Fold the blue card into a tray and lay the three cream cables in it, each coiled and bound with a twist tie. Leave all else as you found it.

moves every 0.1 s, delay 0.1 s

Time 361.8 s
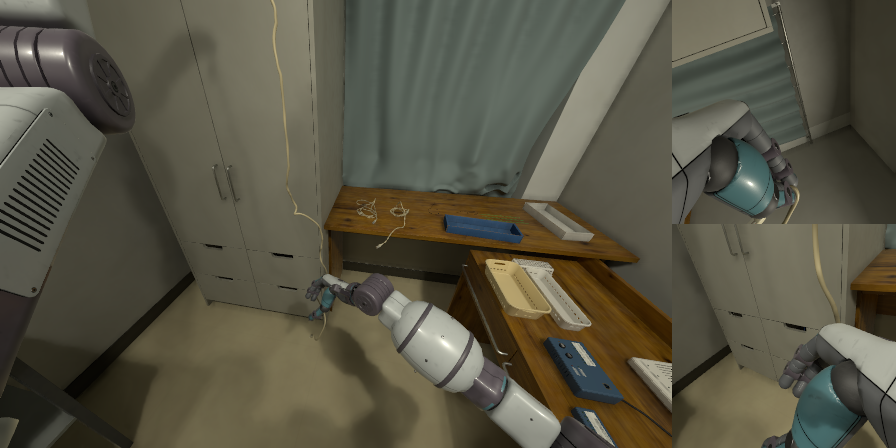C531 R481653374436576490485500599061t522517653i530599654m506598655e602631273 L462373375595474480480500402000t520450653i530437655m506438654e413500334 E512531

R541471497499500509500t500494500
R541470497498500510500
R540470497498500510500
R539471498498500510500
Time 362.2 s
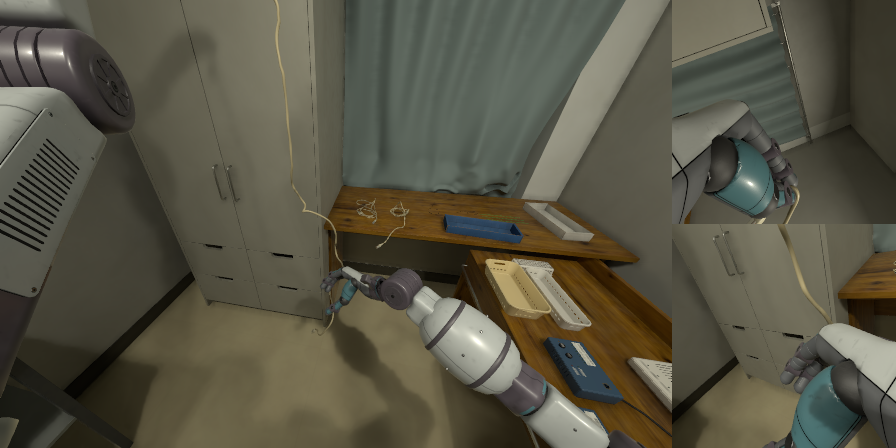C531 R494643373429569490485500599075t521511653i530606654m506606655e614627267 L462373375595474480480500402000t520450653i530437655m506438654e412500334 E512531

R539471498498500510500
R539471497498500510500
R539471497499500509500e524487483
R535475498499499508500
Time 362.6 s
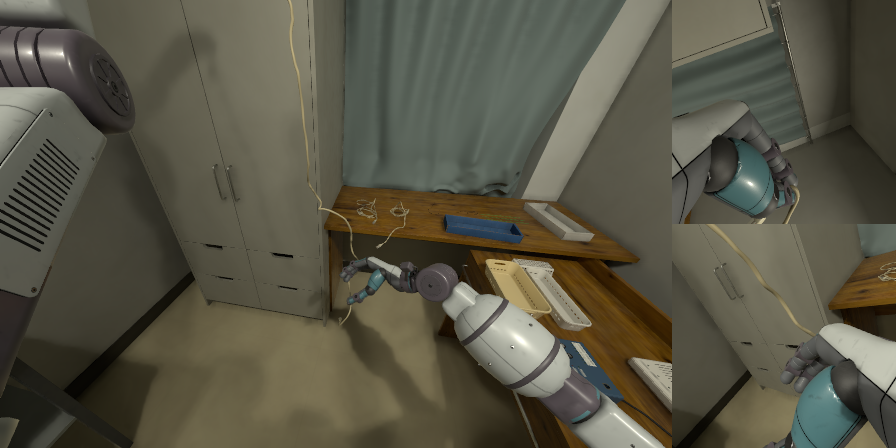C531 R510630372419558488486500599076t521510653i530606654m506606654e625622260 L462373375595474480480500402000t520450653i530437655m506438654e413500334 E512531

R521484499499499505500
hold
hold
hold
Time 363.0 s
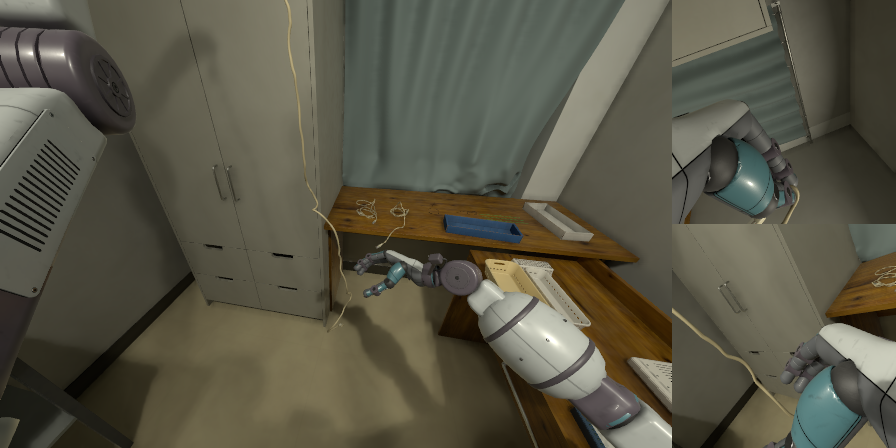C531 R521621371415550487485500599076t521510653i530606654m506606654e630619256 L462373375595474480480500402000t520450653i530437655m506438654e412500334 E512531

hold
hold
hold
hold
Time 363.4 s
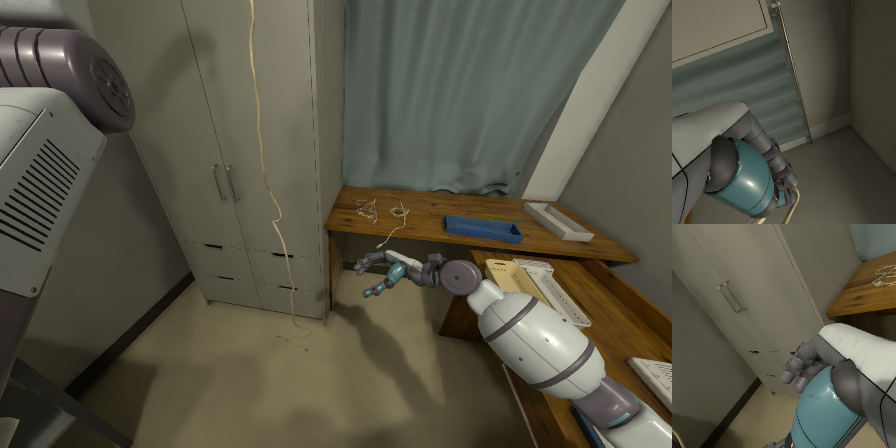C531 R521621371415550487485500599076t521510653i530606654m506606654e630619256 L462373375595474480480500402000t520450653i530437655m506438654e412500334 E512531

hold
hold
hold
hold
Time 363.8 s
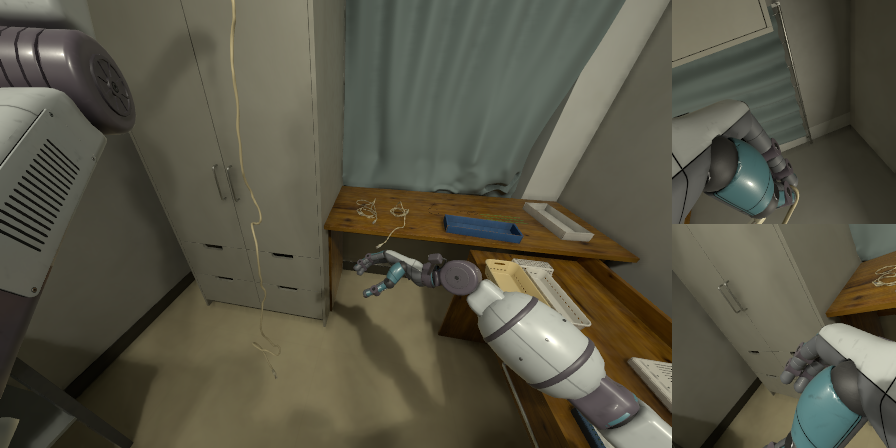C531 R521621371415550487485500599076t521510653i530606654m506606654e630619256 L462373375595474480480500402000t520450653i530437655m506438654e412500334 E512531

hold
hold
E494496
E476483
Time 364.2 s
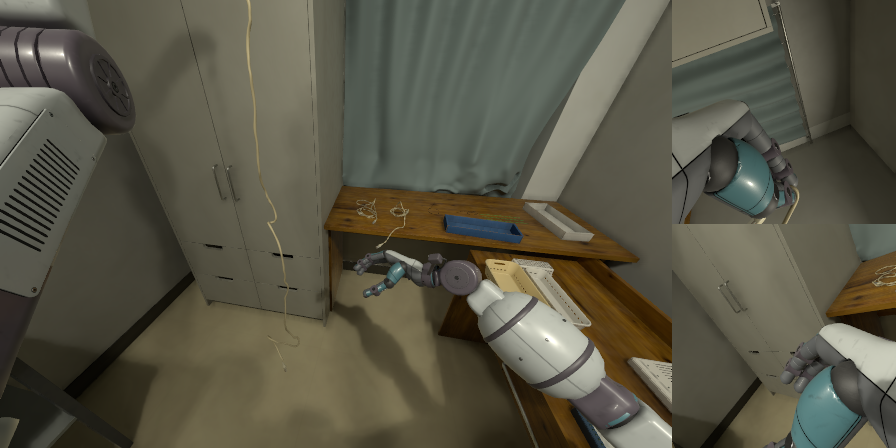C531 R521621371415550487485500599076t521510653i530606654m506606654e630619256 L462373375595474480480500402000t520450653i530437655m506438654e412500334 E512531

E457468
E451463
E463472
hold
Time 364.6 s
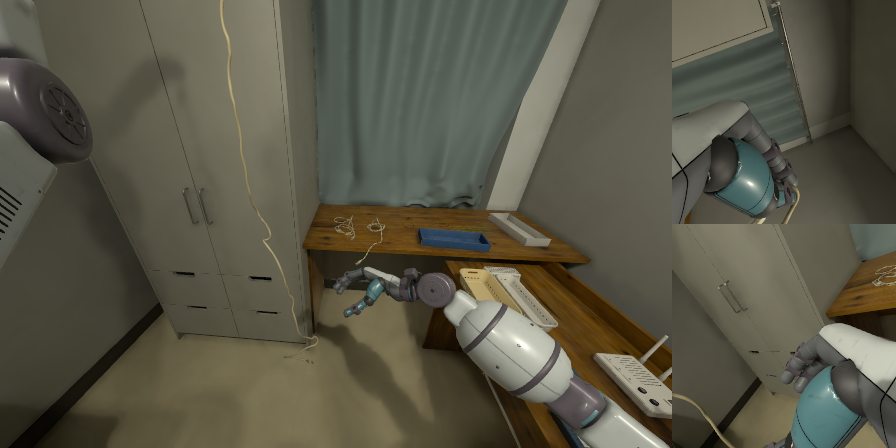C525 R502623372417550476472500596076t521510653i530606654m506606654e625621272 L443375368596474493493500400000t520450653i530437655m506438654e399502321 E504526

hold
hold
hold
hold
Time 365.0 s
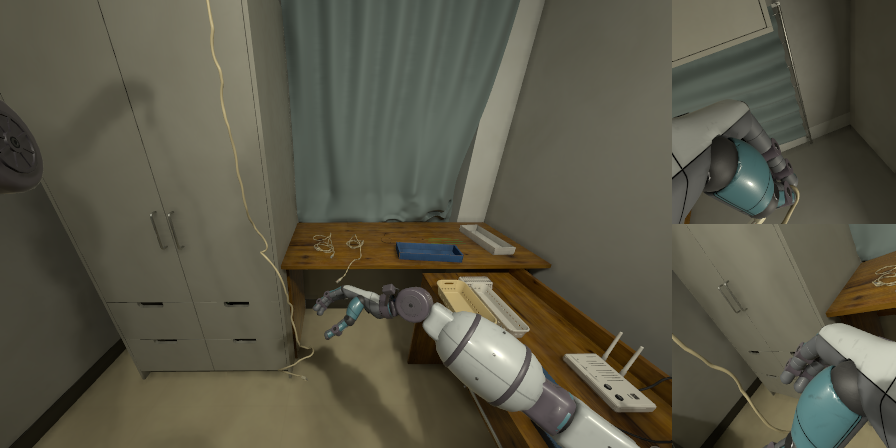C522 R492624372419550470466500594076t521510653i530606654m506606654e622623281 L433376364597474500500500400000t520450653i530437655m506438654e393503313 E500523

hold
hold
hold
R506489507499500502500 L508522509
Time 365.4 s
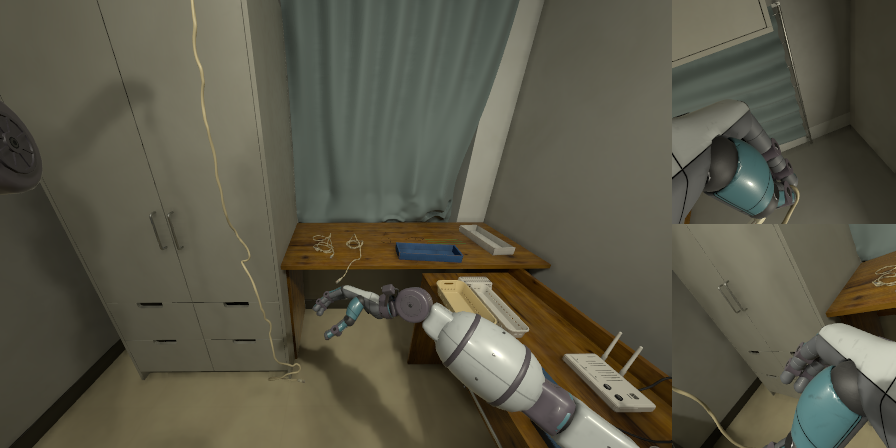C522 R492624372419550470465500594076t521510653i530606654m506606654e622623281 L433376364597474500500500400000t520450653i530437655m506438654e393503313 E500523

R512477513499500504500 L517544518500501501500
R515473518499500504500 L521557527
R515473519498500504500 L521555526
R515472517498500504500 L521555523500502501500
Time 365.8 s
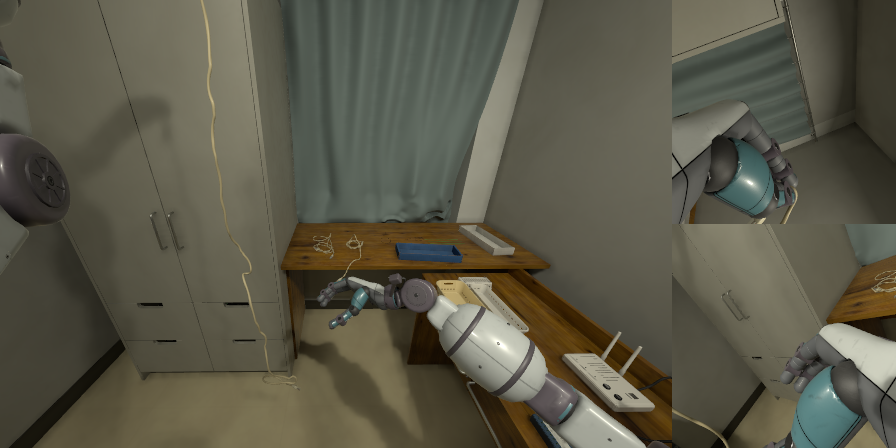C522 R496617376417547470466500594076t521510653i530606654m506606654e622621283 L439390370597475500500500400000t520450653i530437655m506438654e393518319 E500523

R515470515499500504500 L520554520
R514471515499500504500 L520553519500502502500
R514472515498500504500 L521554521
R514473517498500504500 L521554523
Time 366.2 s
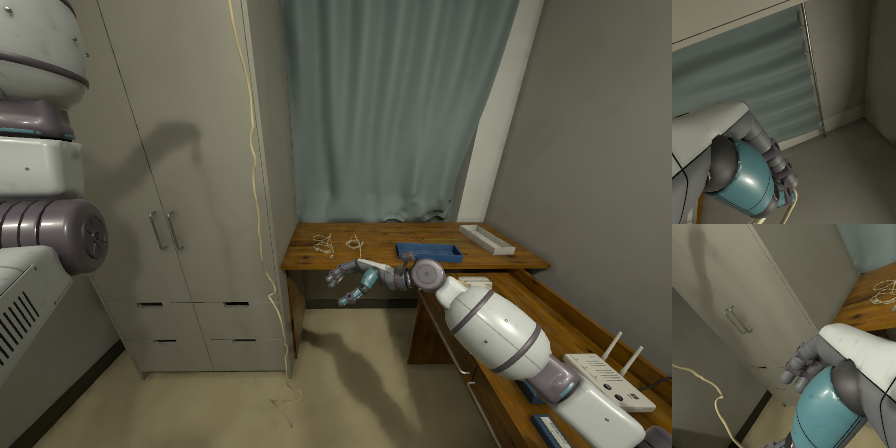C522 R501606382415542469466500594076t521510653i530606654m506606654e622617286 L446410377597475498498500400000t520450653i530437655m506438654e394539324 E500523

R515473517499500504500 L520555525500501501500
R515472517499500504500e501489510 L520554523500502502500
R514471515499500504500 L521554521
R514472515498501504500 L521553521501502501500
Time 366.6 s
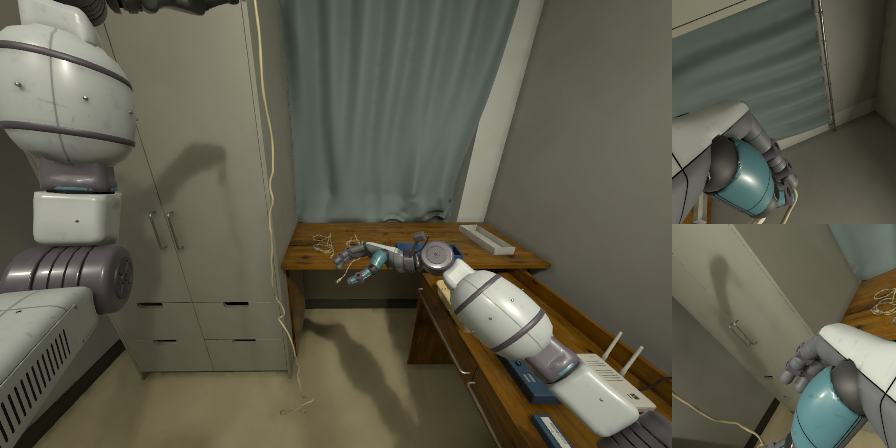C522 R508593389412536468465500594076t521510653i530606654m506606654e621613290 L456436388597478497497500400000t520450653i530437655m506438654e396558325 E500523

R514472516498501504500 L520553522
R515472517499500504500 L520554522500501501500
R514472517499500504500 L521555522499501502500
R514473516499500504500 L521554522e509534493
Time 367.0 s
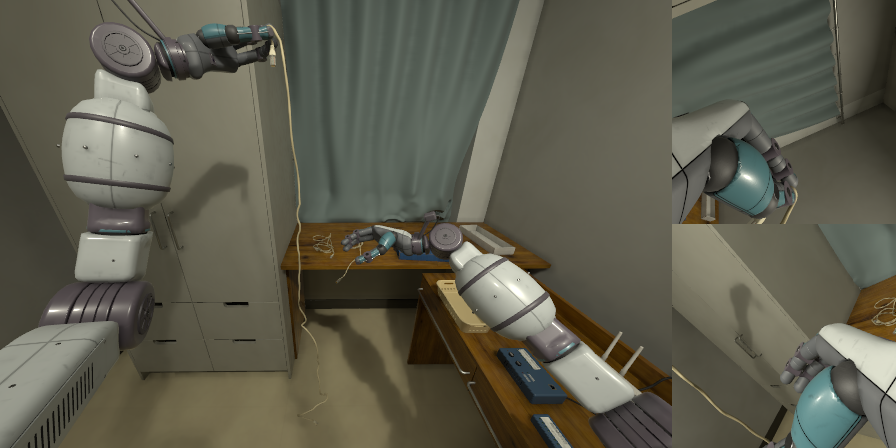C522 R514580396410530467466500594076t521510653i530606654m506606654e620609295 L465459396598479495495500400000t520450653i530437655m506438654e401576324 E500523

R514471515499500504500 L521553522500502501500e510533493
R515472515498500503500 L521553521
R514473516498500503500 L521555522500501501500
R514472517499500504500 L520553522
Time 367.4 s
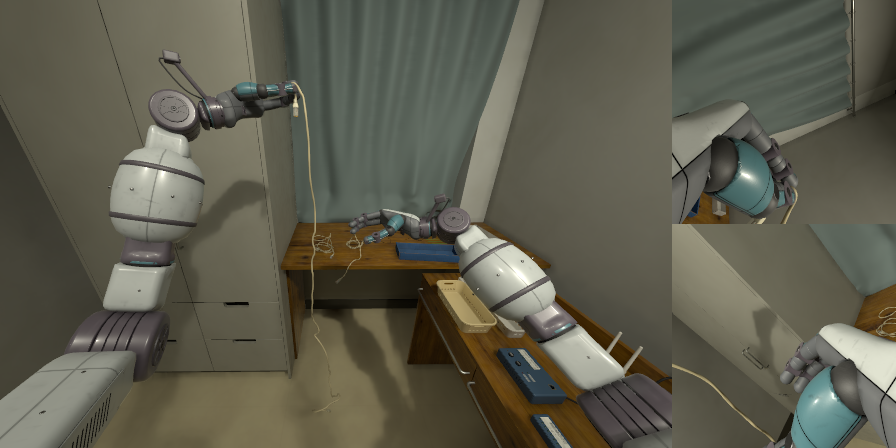C522 R519570402409525467466500594076t521510653i530606654m506606654e618605300 L472479404598480493493500400000t520450653i530437655m506438654e406590322 E500523

R514472516499501504500 L521553522500501501500
R515473516498501504500 L521555522500501501500
R514473515499500504500e496484511 L520550520500501501500
R508483509 L512532513
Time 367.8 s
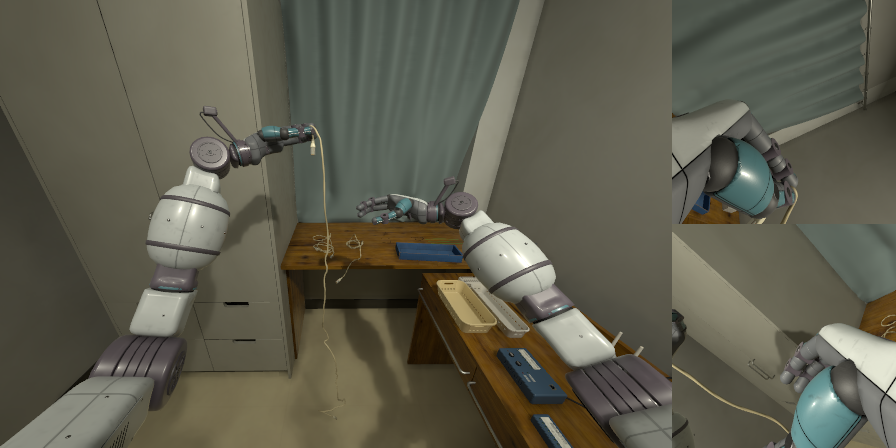C522 R526557410408518467466500594076t521510653i530606654m506606654e616599305 L482504414598482492492500400000t520450653i530437655m506438654e412602318 E500523

R503494503 L504511505
hold
hold
hold
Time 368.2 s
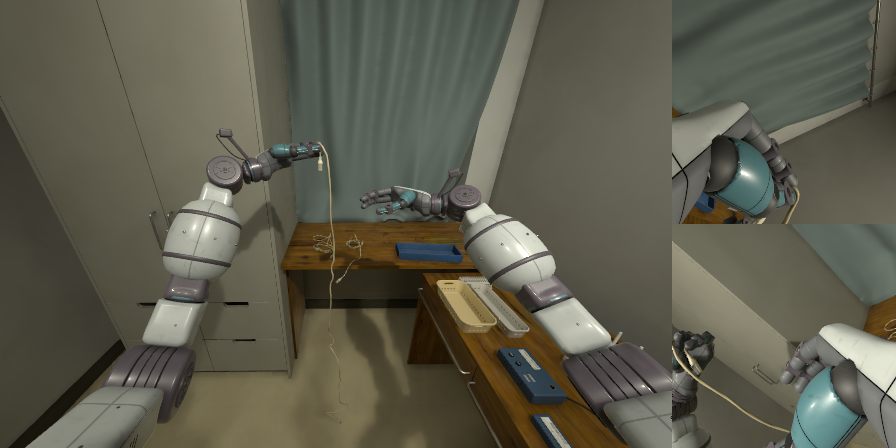C522 R528552412407517466466500594076t521510653i530606654m506606654e615596307 L485513418598482491491500400000t520450653i530437655m506438654e415606317 E500523

hold
hold
hold
hold
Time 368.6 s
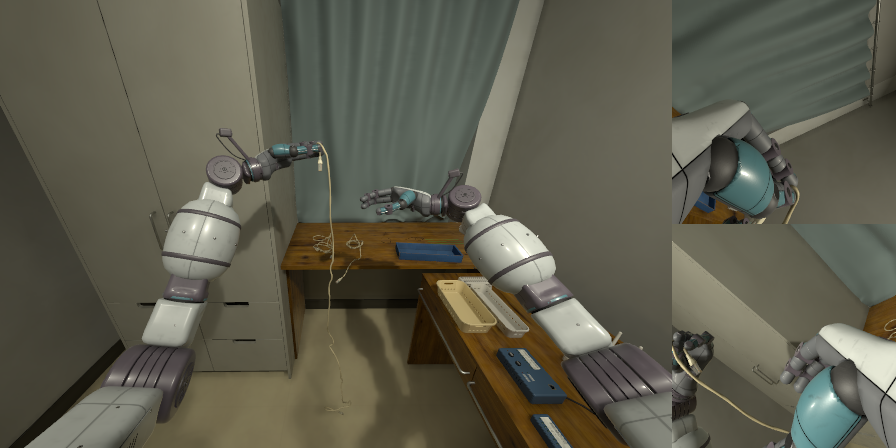C522 R528552412407517466466500594076t521510653i530606654m506606654e615596307 L485513418598482492491500400000t520450653i530437655m506438654e415606317 E500523

hold
hold
hold
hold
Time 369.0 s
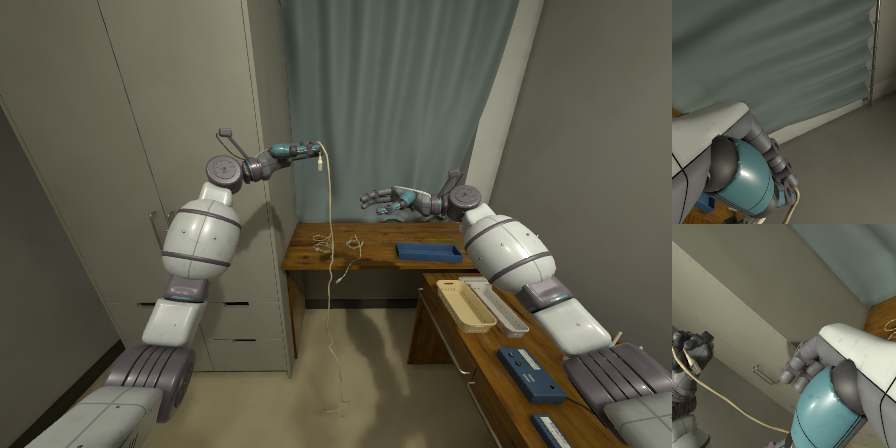C522 R528552412407517466466500594076t521510653i530606654m506606654e615596307 L485513418598482491491500400000t520450653i530437655m506438654e415606318 E500523

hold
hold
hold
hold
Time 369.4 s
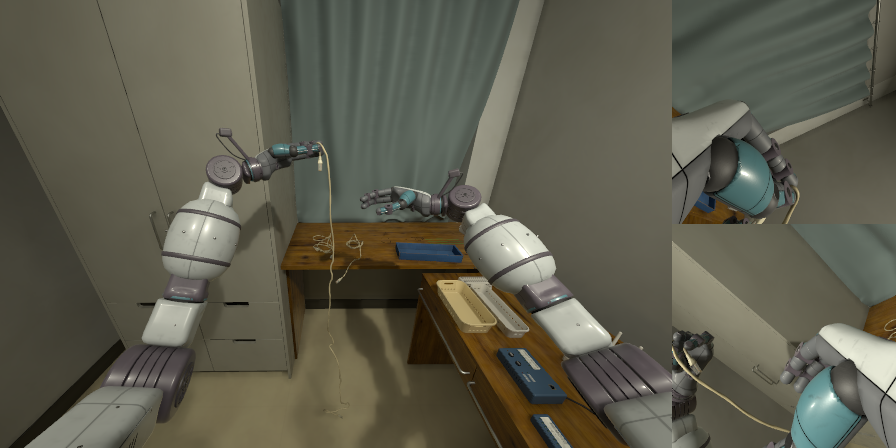C522 R528552412407517466466500594076t521510653i530606654m506606654e615596307 L485513418598482492491500400000t520450653i530437655m506438654e415606317 E500523

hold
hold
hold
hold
